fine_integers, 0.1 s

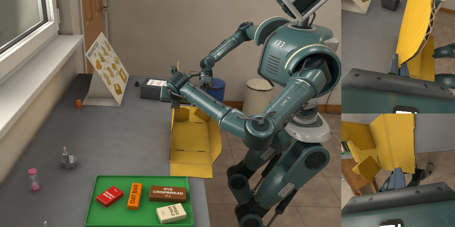R 341 -243 41, 11 62 -77, 5 -78 -62, 0. L 490 97 194, 2 -71 -70, -100 3 -5, 3. Base. Camera 532 1256 761, -2 -89 -46, -100 0 4
34149,-24308,4051,-24638,-180,-1627,0,49012,9736,19436,17206,-18186,7717,258,0,0,0

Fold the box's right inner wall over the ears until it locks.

33207,-29255,2884,-25143,-230,-2005,14,48891,9719,18736,17209,-18063,7536,0,19,-9,-4
